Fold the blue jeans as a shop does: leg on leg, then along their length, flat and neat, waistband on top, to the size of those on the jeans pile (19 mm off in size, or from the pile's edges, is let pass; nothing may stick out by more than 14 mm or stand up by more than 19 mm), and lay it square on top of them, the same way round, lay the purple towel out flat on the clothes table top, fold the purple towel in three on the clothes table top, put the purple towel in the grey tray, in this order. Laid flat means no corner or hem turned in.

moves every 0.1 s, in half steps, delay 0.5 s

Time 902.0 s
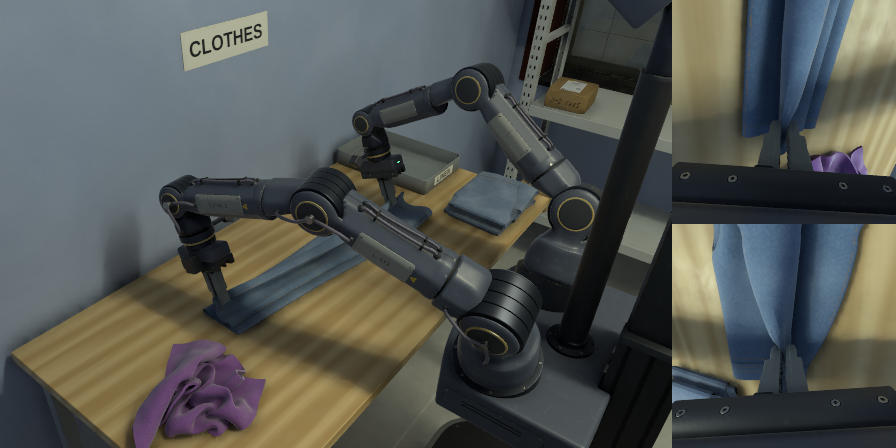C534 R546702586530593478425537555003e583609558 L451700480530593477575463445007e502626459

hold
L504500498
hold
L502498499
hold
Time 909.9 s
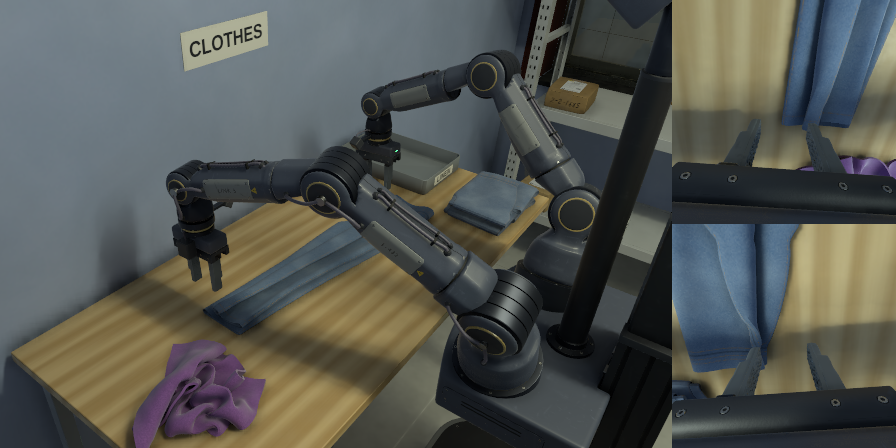C534 R537692596505600497420506560050e591600555 L443692486505600496580494441050e508612454

hold
R500500500
R503498496500500500494 L504498500500500500494
R499498480501500502500 L518498504
R493500461502500504486 L531498509501500502486
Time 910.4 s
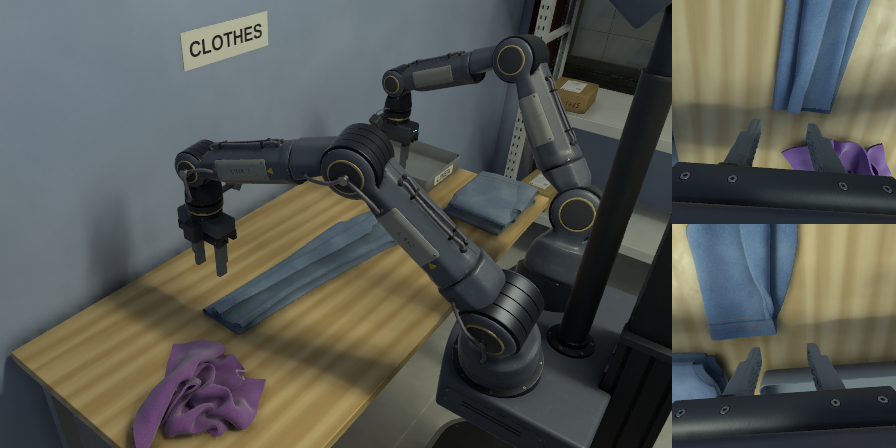C534 R546679599500600500420500560050e602591553 L447679482500600501580501440050e515601448

R490502446504498503500 L542502512502500504500
R489504438504498503489e500482469 L548504516503500505490
R486506433503500505500 L555508519503500505500
R485510427503500505489 L558510522503500505489
R484514425503500505500 L559514523505500504500
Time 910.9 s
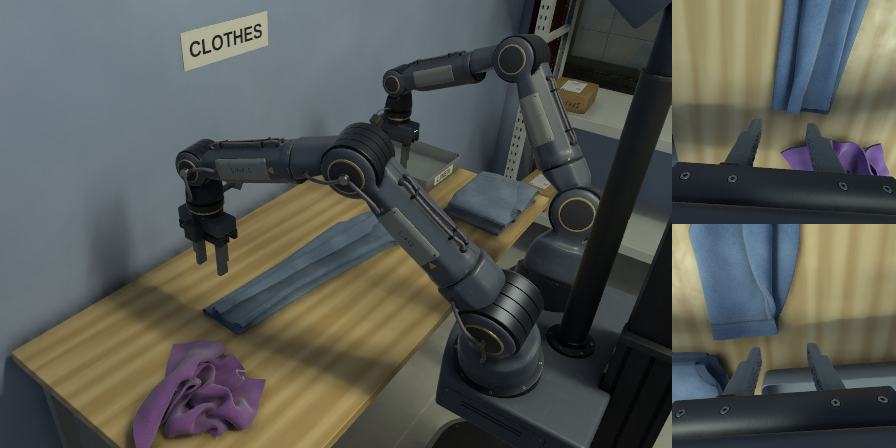C534 R545680597500600500420500560050e603591552 L448680483500600500580500440044e515600448

R482516426503500505491 L558516526505500504492
R481520424505500504500 L560520530505500504500
R480524427505500504495 L559522531503500505495
R478528426504500507500 L558528533503500505500
R475532425504500507500 L559532537505500506500
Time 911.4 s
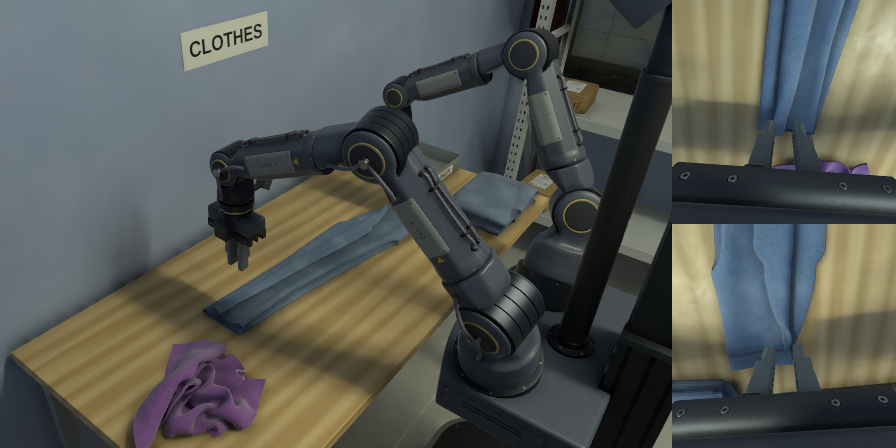C534 R542682581496600503420495559015e604586544 L461682488496600502580505440015e523592446

R478538430505500506500 L555538537505500506500
R481542442505500506500 L546542533505500506500
R487544462504500507500 L530544523505500504500
R494540485 L514538509
R500536496 L505536502501500502500
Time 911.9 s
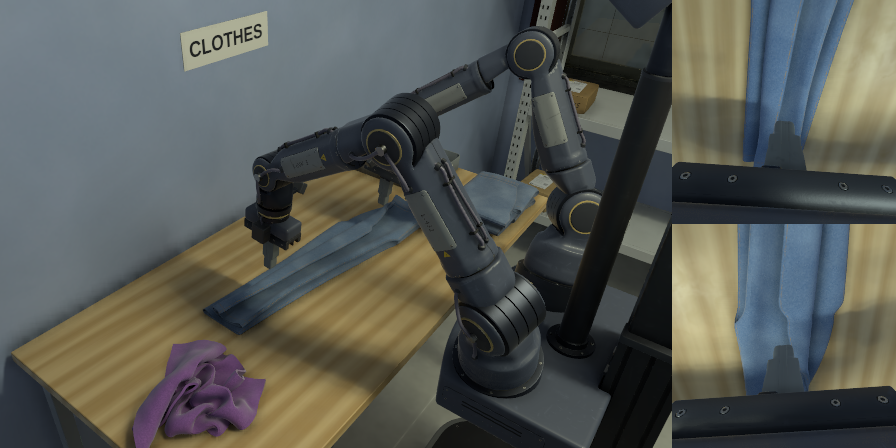C534 R536688561491599507420489559000e602584537 L476688496491599506580511441000e530588447

R502532499 L503532501
R502528499 L502528499
R500522500e481510494 L500522500
R496512505e485510497 L496512502
R490504507e490508503 L492504506
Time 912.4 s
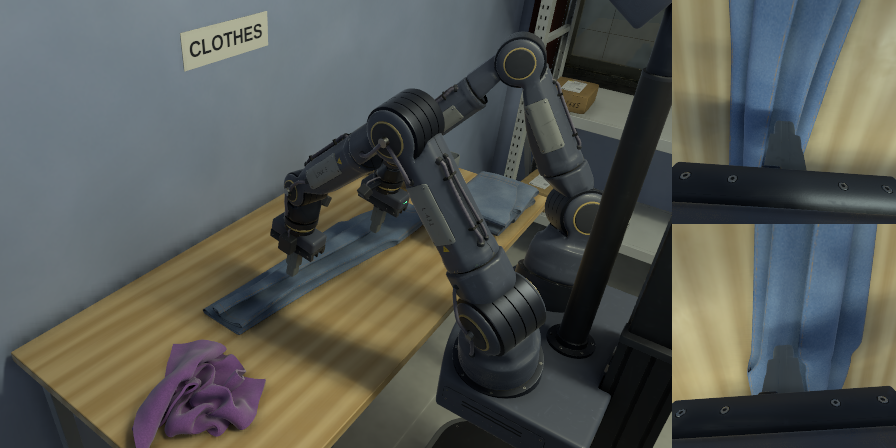C534 R532699548487599510421483559000e594586531 L485699503486599510579517441000e532588453

R486500512 L489498510
R482498514 L488498511
R480498517 L483498511
R480498517 L482498514
R476498519 L480498515
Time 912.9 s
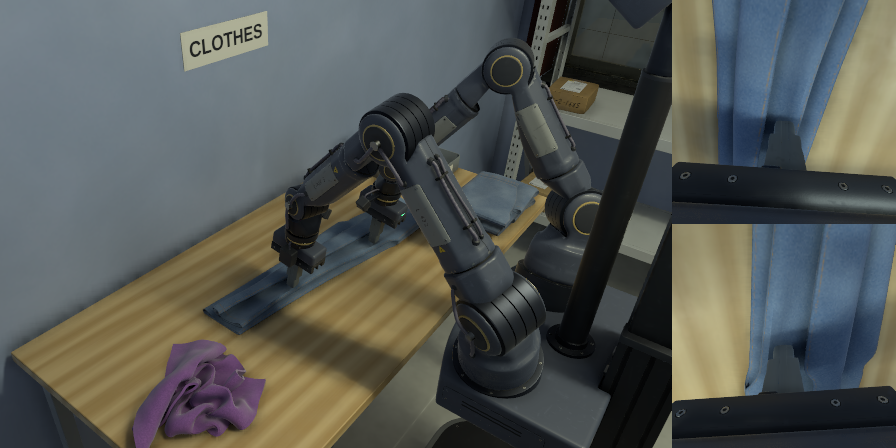C534 R531706549486599510421483559000e589589531 L485706503486599510579517441000e529591457

R474498520 L480498517
R474498520 L480498517
R473498521 L480498517
R473498521 L479498515
R473496521 L479498515e490516516
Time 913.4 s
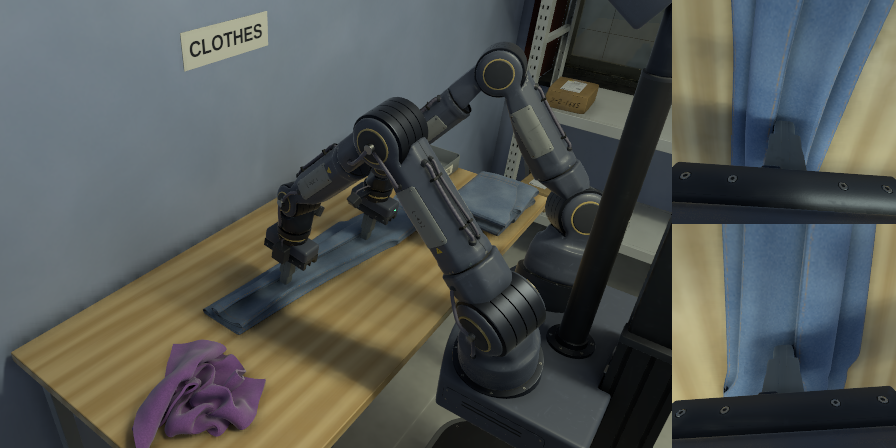C534 R526706553486599510421483559000e587591533 L481706507486599510579517441000e527594458

R473498521 L477496516e493516517
R474498520 L480496517
R476498519 L481496516
R475496517 L482496514
R479496515 L483498511
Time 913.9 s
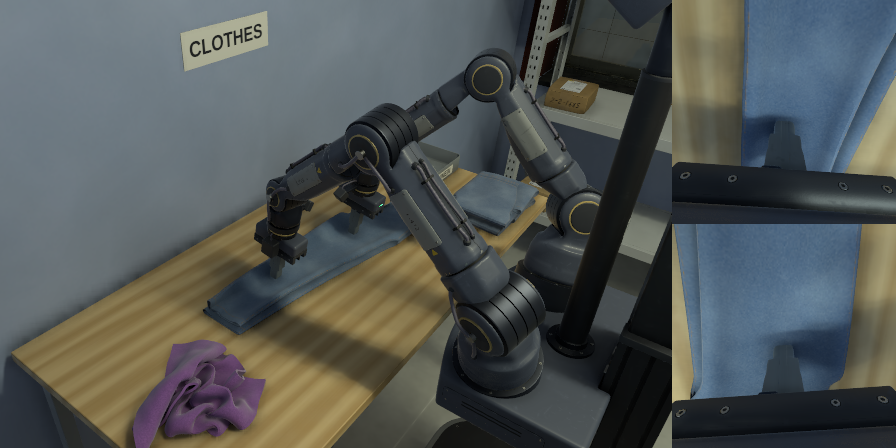C534 R518706558486599510421483559000e583595536 L475706511486599510579517441000e524598461

R482496514 L486496512
R484496513 L489496510
R488496511 L490494507
R496482509 L492480502
R501464506499500498500 L496464497499500498500
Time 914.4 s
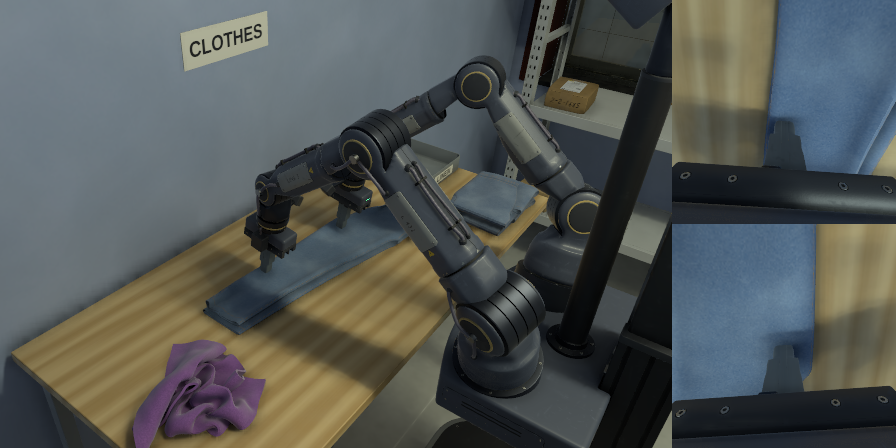C534 R511705564486599510421483559000e579600539 L469705516486599510579517441000e522601464

R506450508498500496500 L495450491498500496500
R512448510497500495500 L493446486495500496500
R519446515495500496500 L489444479495500496500
R525448518495500496500 L491448469497500495500
R534450523495500496500 L490452458496500493500
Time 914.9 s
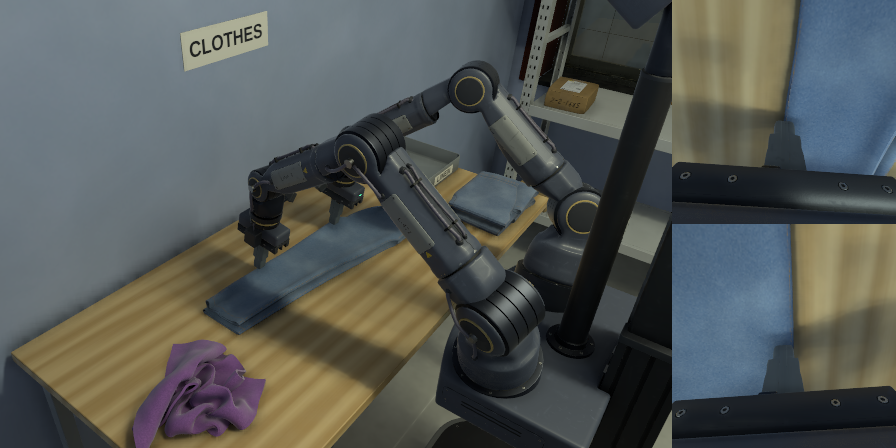C534 R507704567487599510421483559000e577602540 L465704518486599510579517441000e521603465

R542454525496500493500 L487454448495500494500
R549462529496500493500 L489460443495500496500
R549468529497500495500 L491468439495500496500
R550474526496500497500 L490474442
R540480520496500497500 L491482453498500496500
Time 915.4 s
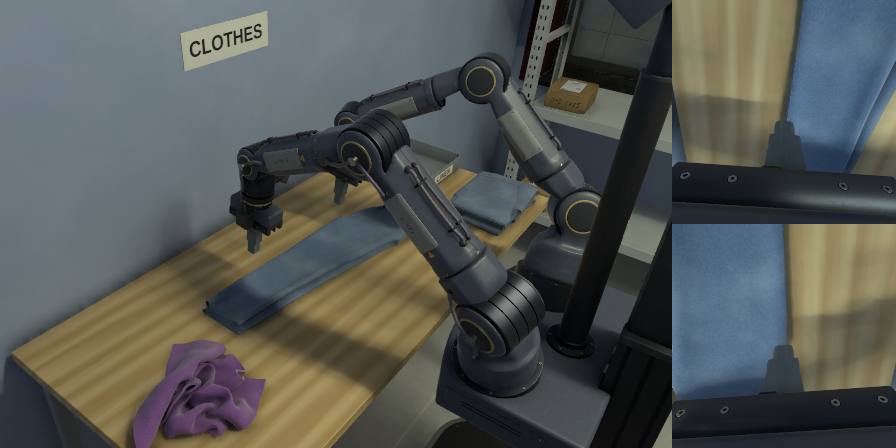C534 R510690570490599507420488559000e583598542 L463690513490599507580512441000e521599460

R524490512 L496490471
R508496503
L502500499
R502498499
R504500500500502500510 L502498499500500500510
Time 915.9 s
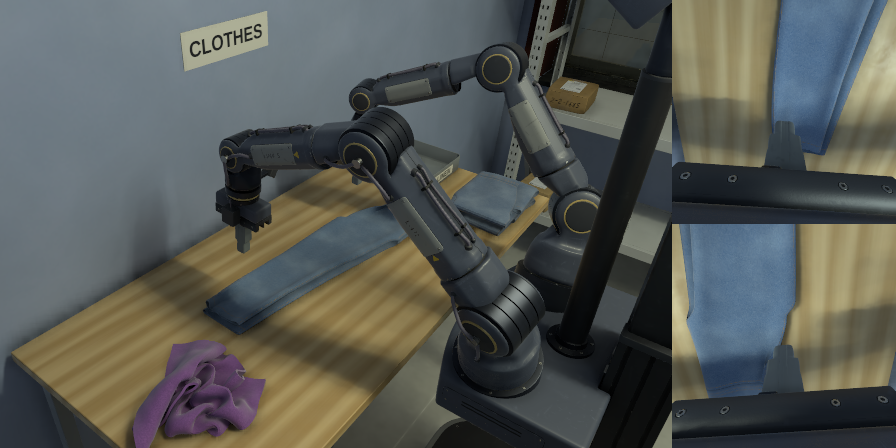C534 R522681578495600504420493559000e592593545 L460681499495600503580506441000e522595451

R511500503500508500507 L500498496500494500507
R519498506500514500509 L498500492500486500509
R525498505500518500500 L498500488499480498500
R528498506498522501513 L498500488501478497500
R530500507497526499500 L495500487501474497509
R533500508497528499513e508492494 L494502485501472497510
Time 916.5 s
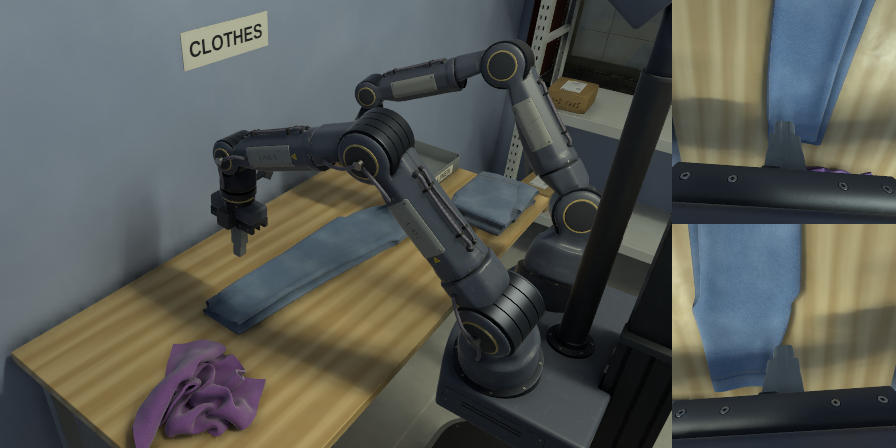C534 R525680580496600503420495560000e594592546 L459680495496600503580505441000e521595449

R533500508497528499500 L497504486501472497500
R536500509497530499507 L497504486501470497507
R537502510497532499500 L496504484501468497500
R536502509498534501506 L494506485501466497506
R536504509497536499500 L496508484501464497500
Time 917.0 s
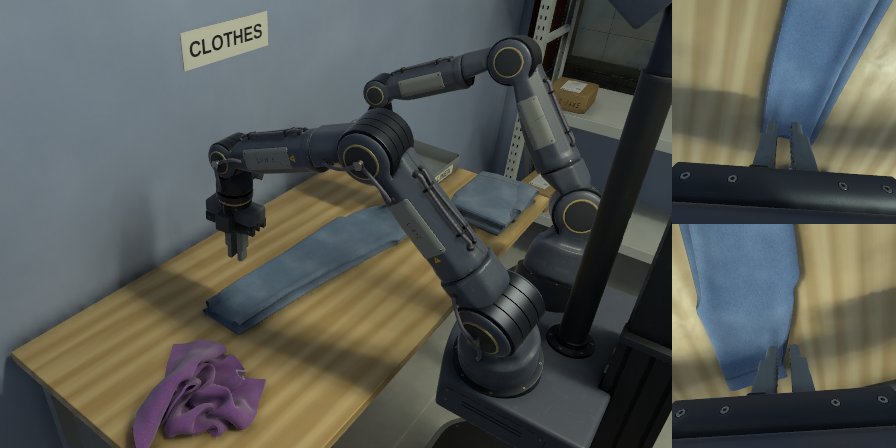C534 R531680582497600502432496573013e597590546 L458680492497600502590504456013e521595449

R536504509497538499507 L496510484500462496507
R535504507497538499500 L496512484500464496500e495508512
R534504505496538500508 L496514484501462497508
R532506506496538500500 L497516486501462497500
R530506507497538499506 L498516488501462497506
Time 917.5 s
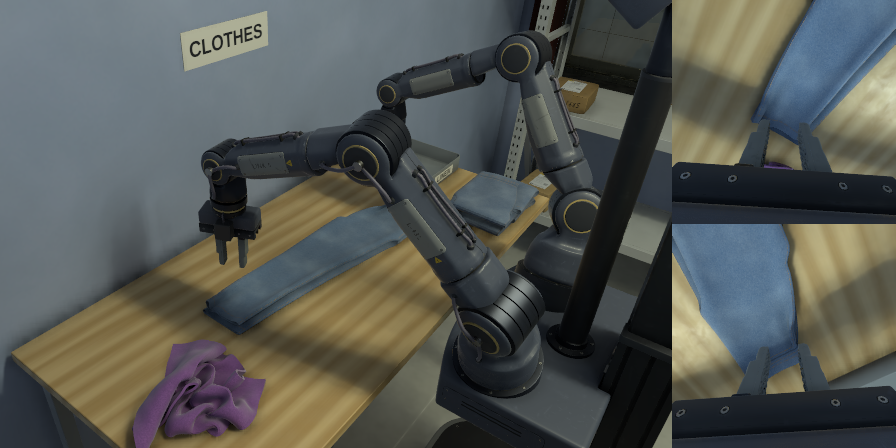C534 R540680584497600501456498590031e601588545 L456682488499600503599501484031e520596449

R527506504497538499500 L496514488501464497500
R524506503497536499507 L498514488503464496507
R524506503497534499500 L499516489502464495500
R523508502497536499500 L499518489500464496500
R519508502498534501500 L499518489499468498500
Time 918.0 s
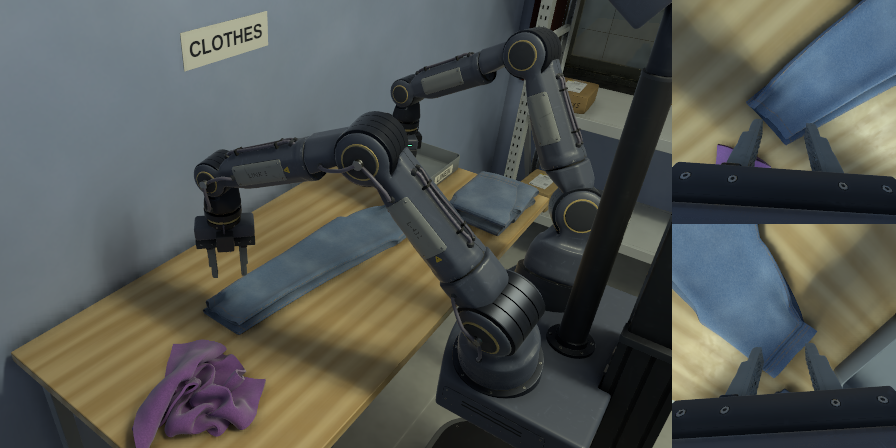C534 R549682586497600498490502599046e605586545 L455685484502600503598498519046e520597451

R516508501498532501500 L500520491501468497500
R516510501496528500500 L501522493501470497500
R513512500496528500500 L501526493499472498500
R511512499497526499500 L502526495499476498500
R511512499498522501500 L502524495501478497500
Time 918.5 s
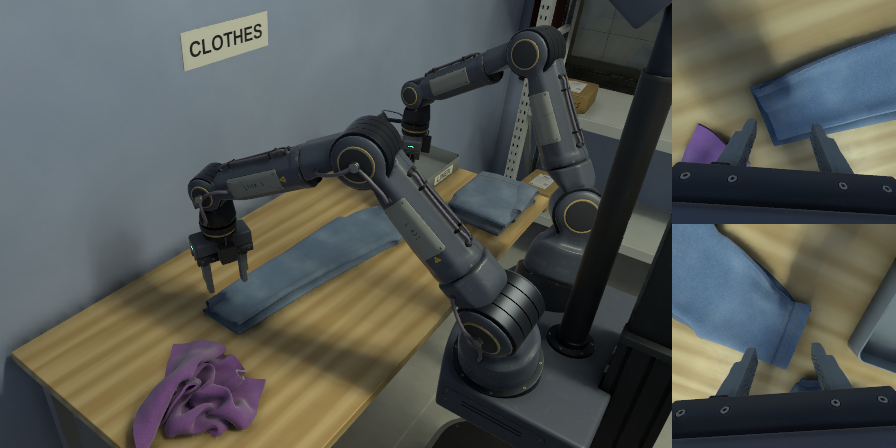C534 R555684588497600496524504597059e606585544 L454690481504600505586494551059e518599452

R509510500498520501500 L502520495501480497500
R507508501498518501500e489504497 L500518496500482500500
R504504498e489502497 L501510497500490500500
R503502496500502500500 L502504499500496500500
hold
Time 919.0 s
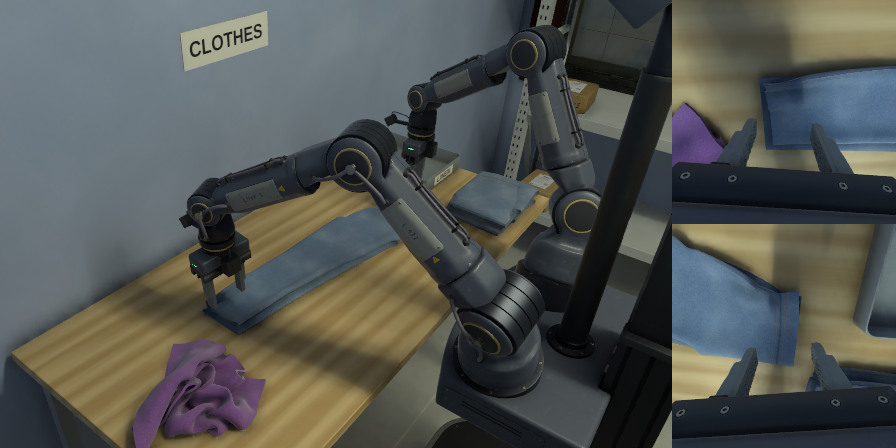C534 R559687588496600494549507587059e606585544 L454697480505600506569493572059e516601453

hold
L502504499
L502512499
L500518500
L500518500
